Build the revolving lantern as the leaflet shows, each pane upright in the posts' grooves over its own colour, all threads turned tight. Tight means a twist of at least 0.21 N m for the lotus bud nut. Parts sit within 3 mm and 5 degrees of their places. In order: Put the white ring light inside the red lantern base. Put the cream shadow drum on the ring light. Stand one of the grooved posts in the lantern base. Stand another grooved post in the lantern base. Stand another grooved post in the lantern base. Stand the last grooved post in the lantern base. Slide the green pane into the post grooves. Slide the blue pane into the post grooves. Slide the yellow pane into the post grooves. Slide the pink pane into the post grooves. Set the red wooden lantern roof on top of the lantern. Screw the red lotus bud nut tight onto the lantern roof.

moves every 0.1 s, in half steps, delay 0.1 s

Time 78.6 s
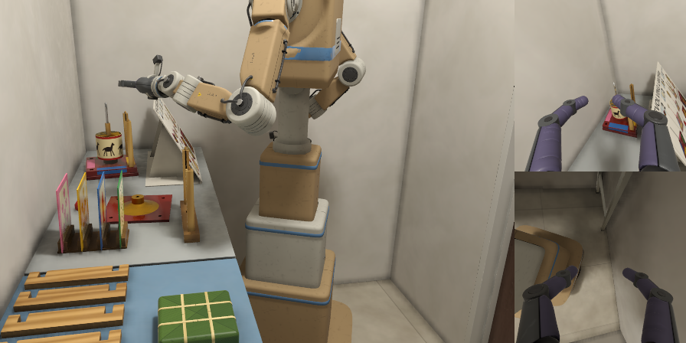C519 R522650706462592510497488599068t500457646i500542647e587548681 L409551598428507569569522569036t500526645i500474647e498552513

L557472445513488519500
L539480455509492514500
L518490473
hold
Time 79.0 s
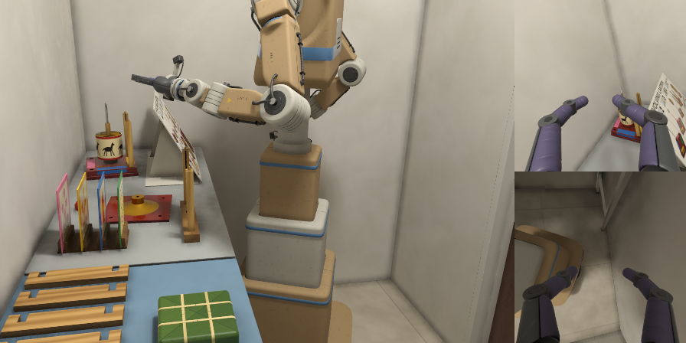C519 R522650706461592510497488599068t500457646i500542647e587548681 L420546587423493564561524576036t500526645i500474647e517550508

hold
hold
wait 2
L499498503
L499500503
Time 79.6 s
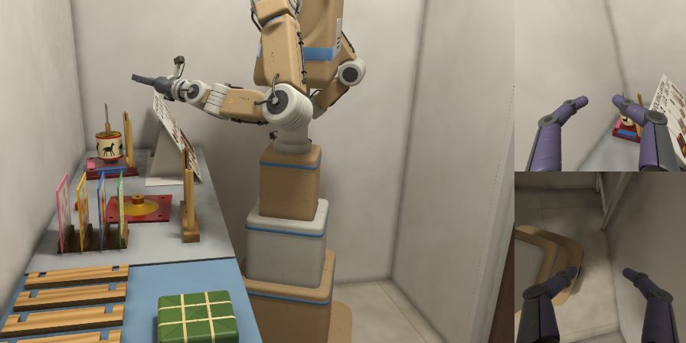C519 R522650706462592510497488599068t500457646i500542647e587548681 L420546586423492563560524576036t500526645i500474647e518549507

L499500503
hold
hold
hold
B498502501
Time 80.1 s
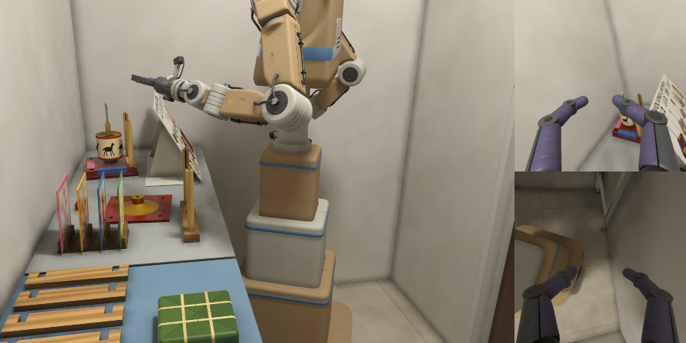C519 R522650706462592510497488599068t500457646i500542647e587548681 L420546587423492563560524576036t500526645i500474647e518550508

B494507503
B487515506
B480523510
B475529513
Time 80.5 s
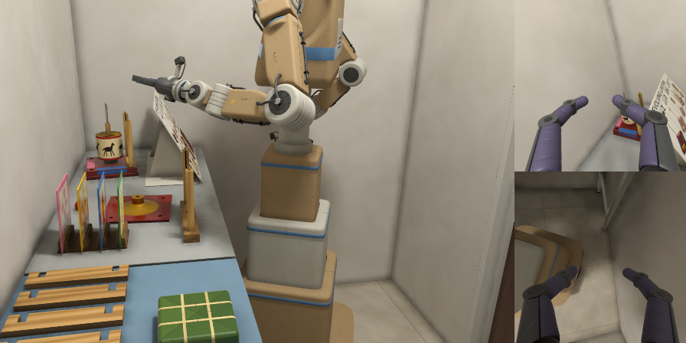C519 R522650703462592509496488599068t500457646i500542647e589548678 L421546583422492563559525577036t500526645i500474647e521550504

B471534514
B468538515
B467539516
B468537516
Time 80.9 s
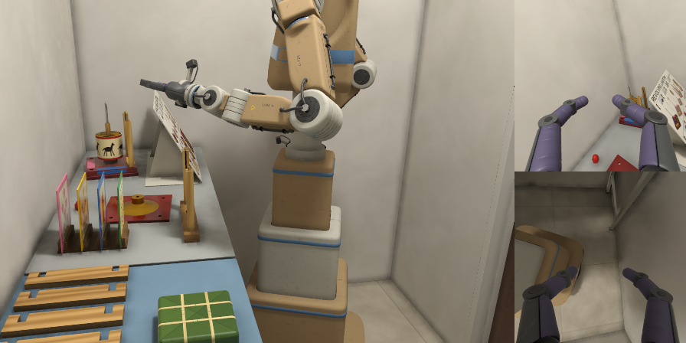C519 R528650686461592508492488599068t500457646i500542647e595548664 L432546561420492559556524579036t500526645i500474647e535550487

B470535515
B475530513
B480523510
B486517507
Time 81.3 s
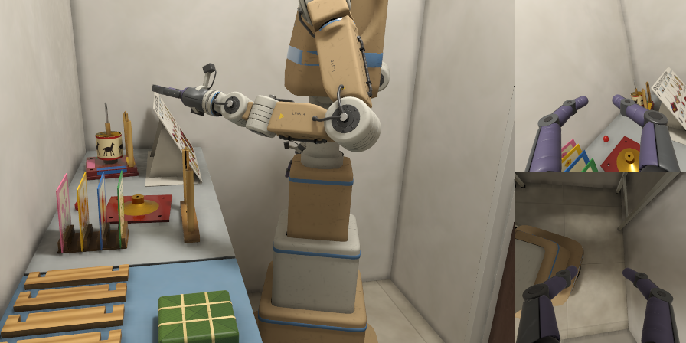C519 R535650669461592507488488599068t500457646i500542647e602548650 L444546539418492556553524581036t500526645i500474647e549550471

B493509504
B496505502
B493509503
B488517507
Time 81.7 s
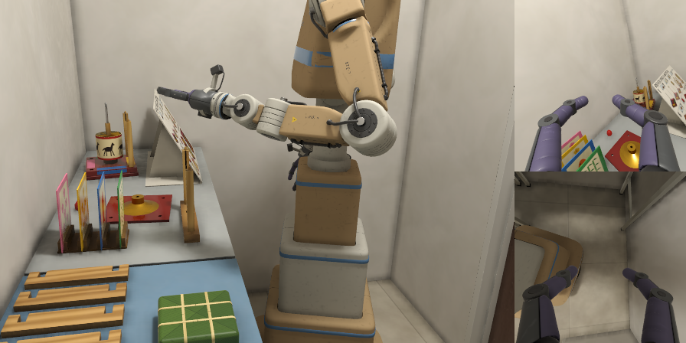C519 R536650663461592506487488598068t500457646i500542647e604548645 L448546533417492555552524582036t500526645i500474647e554550466

B483525511
B478533513
B474538515
B473539516
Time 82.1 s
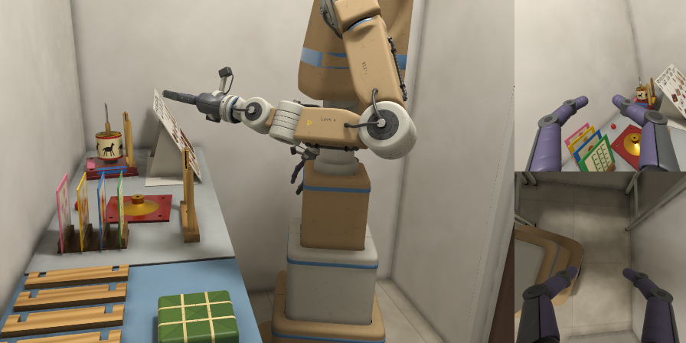C519 R540650652461592505484488598068t500457646i500542647e609548636 L455546520415492552549524584036t500526645i500474647e564549454

B472541517
B473539516
B474538515
B478532513
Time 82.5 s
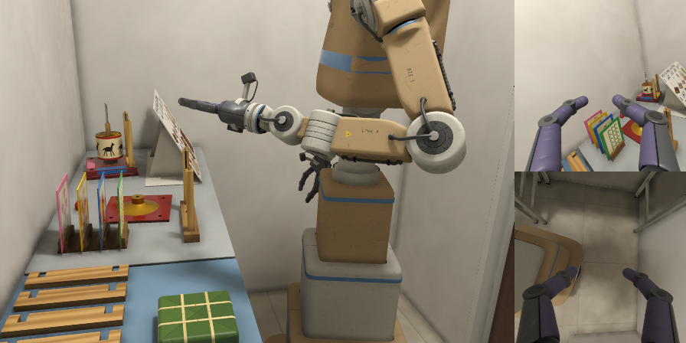C519 R546650633460592503479488597068t500457646i500542647e615548620 L468546496413492548545524586036t500526645i500474647e579550437

B483525510
B488518507
B494509503
hold
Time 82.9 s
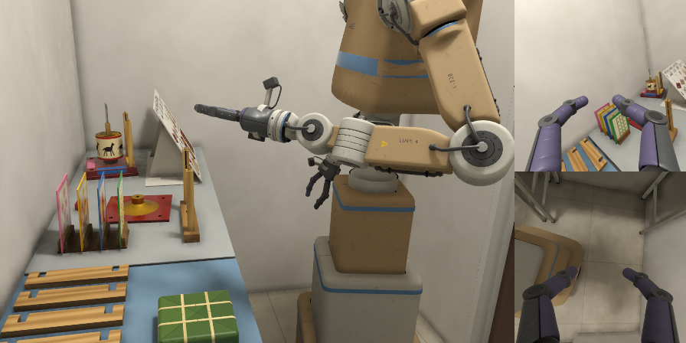C519 R551650620460592502476488596068t500457646i500542647e620548610 L477546481411492545542524587036t500526645i500474647e590550426

hold
hold
hold
hold
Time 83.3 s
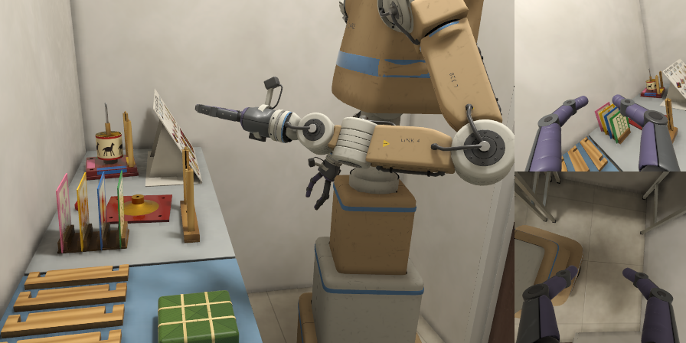C519 R551650620460592502476488596068t500457646i500542647e621548609 L477546481411492545542524587036t500526645i500474647e590550425

hold
hold
R492484497t500502500i500498500
R481466492t500512500i500488500
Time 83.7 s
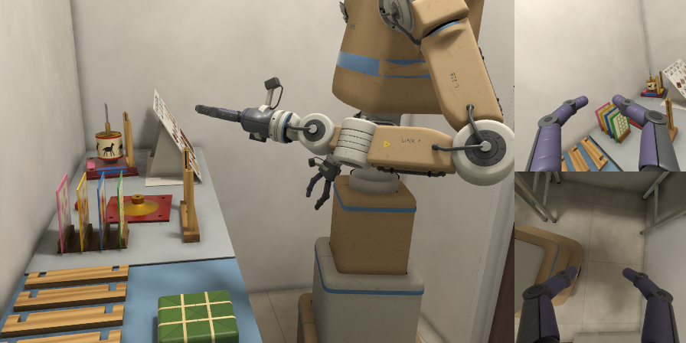C519 R551650620460592502476488596068t500457646i500542647e621548609 L477546481411492545542524587036t500526645i500474647e590550425

R470446487t500512500
R460430484t500511500i500488500
R448420482t500503499i500496499
R435414481t500507498i500490498
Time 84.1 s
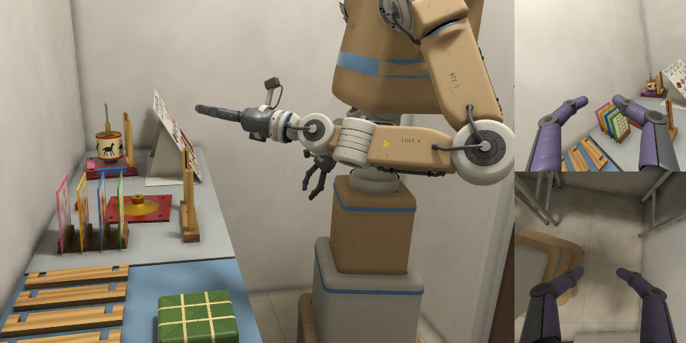C519 R545639618460592502476488596045t500469646i500531647e623547608 L477546481411492545542524587036t500526645i500474647e590550425

R427414480t500502500i500497500
R425420480498500502500t500506499i500493499
R421422481497500508500t500500501i500498500
R419424479495500511500t500498501i500502501
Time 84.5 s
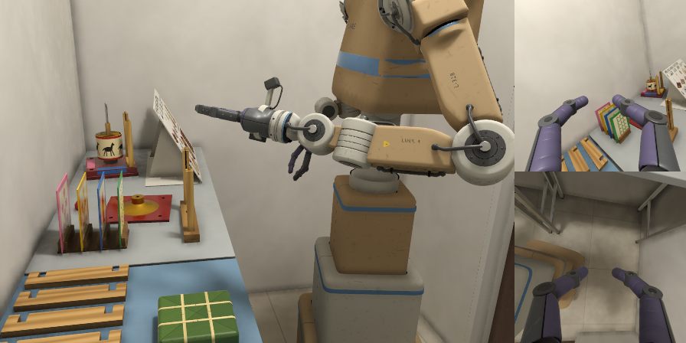C519 R531622613460592501476488596034t500474645i500525646e618550606 L477546481411492545542524587036t500526645i500474647e590550425

R417428475493500513500
R417432475494500515500e434536501
R418434469492500515500e424536490
R418436465492502515500e416534471
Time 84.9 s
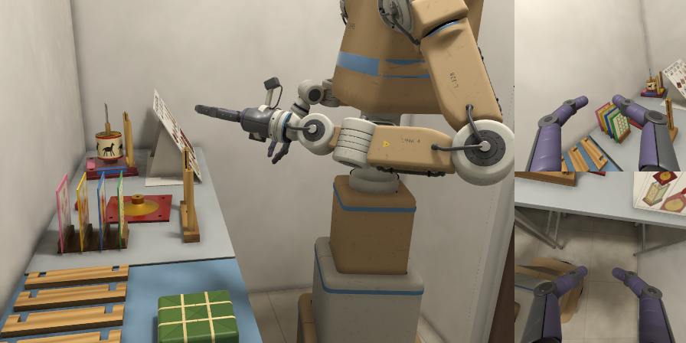C519 R513606608452587498477490597037t500473646i500526647e607557606 L477546481411492545542524587036t500526645i500474647e590550425

R417440459490502517500e422526471
R418444455490500517500e435518513
R418442449492500517500e435512582
R419444445492500517500e422504626
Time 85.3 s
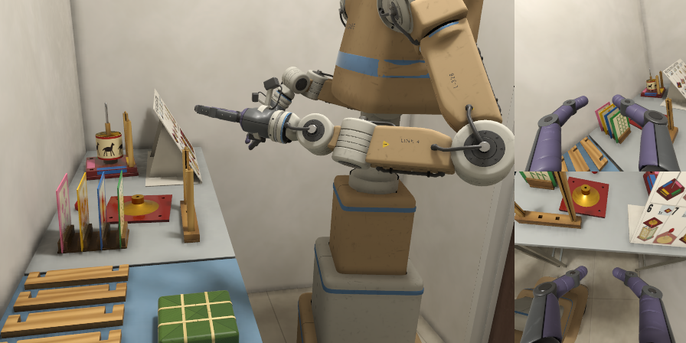C519 R494593599442581493479494598037t500472646i500527647e591563604 L477546481411492545542524587036t500526645i500474647e590550425

R425454440492500517500e398490632
R426458436490500517500e380474610
R428464432492500515500
R430470429492500515500
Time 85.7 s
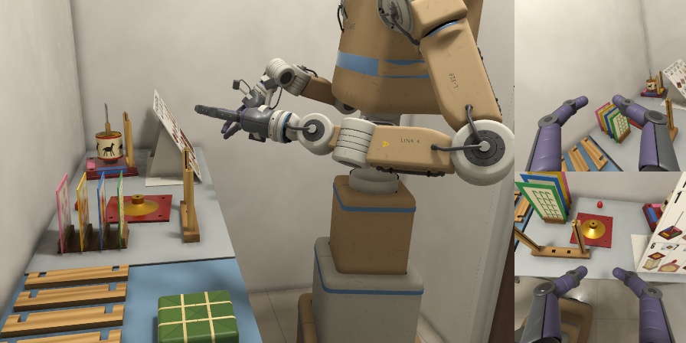C519 R476582586432573489480497598037t500472646i500527647e569561629 L477546481411492545542524587036t500526645i500474647e590550425

R431482427493500513500
R438498437495500511500
R457514457495498509500
R475524479
